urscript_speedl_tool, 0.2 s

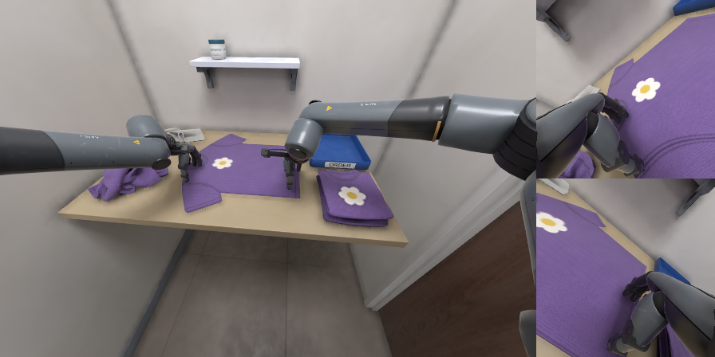R 73 397 486, 0 100 0, 9 0 100, 73, tips 17 2 123, 28 91 125, 6 92 125, -17 92 121. L -275 398 522, 0 100 0, -11 0 -99, 72, tips 17 -2 124, 28 -91 125, 6 -91 125, -17 -92 121. Base. Head 0 40. Camera 427, 0 64 77, 100 0 0

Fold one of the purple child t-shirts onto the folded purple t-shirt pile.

speedl(in_tool([0.000, 0.000, 0.029, 0.00, 0.00, 0.00]), a=5) # right
rq_move(61) # right
set_thumb([0.000, 0.000, 0.000]) # right
set_index([0.000, 0.000, 0.000]) # right
set_middle([0.000, 0.000, 0.000]) # right
set_ring([0.000, 0.000, 0.000]) # right
speedl(in_tool([0.000, 0.001, 0.028, 0.00, 0.00, 0.00]), a=5) # left
rq_move(63) # left
set_thumb([0.000, 0.000, 0.000]) # left
set_index([0.000, 0.000, 0.000]) # left
set_middle([0.000, 0.000, 0.000]) # left
set_ring([0.000, 0.000, 0.000]) # left
set_base([0.000, 0.000, 0.00])
set_head([0.00, 0.00])
